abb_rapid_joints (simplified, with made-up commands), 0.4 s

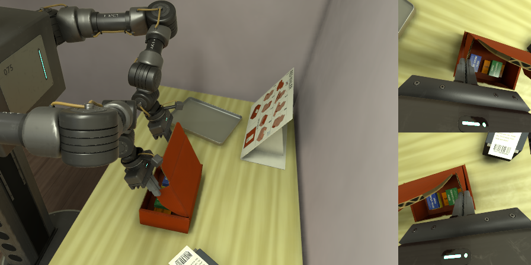R joints 101 9 -117 116 -72 -28 23, 521 -106 175, 47 -3 -88, -10 -100 -2, 2. L joints 99 14 -116 116 -69 -31 10, 531 117 173, 48 -2 -88, -1 -100 2, 2. Torso joints 782. Base. Camera 661 -691 917, -4 77 -64, 99 12 8
T_ROB_R: MoveAbsJ [100.7,9.4,-117.3,116.5,-71.9,-28.3,22.5], v10, fine, tool0;
T_ROB_R: g_MoveTo 1.5;
T_ROB_L: MoveAbsJ [99.1,14.4,-115.9,116.2,-68.9,-30.5,10.4], v10, fine, tool0;
T_ROB_L: g_MoveTo 1.5;
Set_torso [781.9];
Set_base [0.0,0.0,0.0];

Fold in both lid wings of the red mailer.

T_ROB_R: MoveAbsJ [100.9,-0.4,-129.9,122.7,-73.7,-43.2,37.7], v150, fine, tool0;
T_ROB_R: g_MoveTo 0.1;
T_ROB_L: MoveAbsJ [96.0,9.9,-122.4,122.2,-73.8,-47.8,19.8], v80, fine, tool0;
T_ROB_L: g_MoveTo 0.3;
Set_torso [780.7];
